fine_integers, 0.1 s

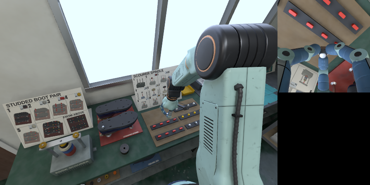R 410 -149 156, 0 0 -100, -13 99 0, 12, tips 0 -15 145, 12 6 145, -12 6 146. Base. Camera 47 181 767, 69 -26 -68, -35 -94 0
40953,-14884,15558,-2046,31320,-11,1178,0,-1477,14521,1161,574,14538,-1242,637,14551,0,0,0

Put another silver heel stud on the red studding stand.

42104,-10229,16918,-5100,30962,62,0,0,-941,14279,171,134,13989,-324,209,14061,-9,-3,0
